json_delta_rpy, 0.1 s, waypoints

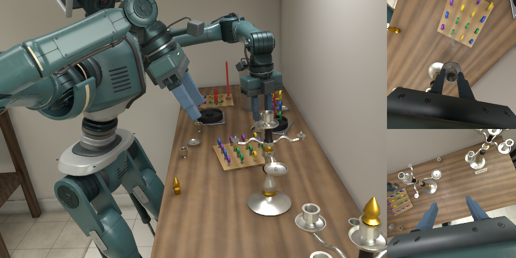R 435 -254 1182, 42 12 -90, 27 -96 0, 68. L 488 93 1021, 0 0 -100, 73 68 0, 29. Base. Camera 708 -873 1439, -38 83 -41, 92 37 -10

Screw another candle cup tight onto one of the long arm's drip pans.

{"right": {"position": {"x": -0.2, "y": 0.2, "z": 0.2}}, "left": {"position": {"x": 0.7, "y": 0.8, "z": 0.1}, "rotation": {"roll": 0.4, "pitch": -0.4, "yaw": 0.3}, "grip": 0.35}, "base": {"forward": 0.0, "left": 0.1, "turn_left": 0.0}}
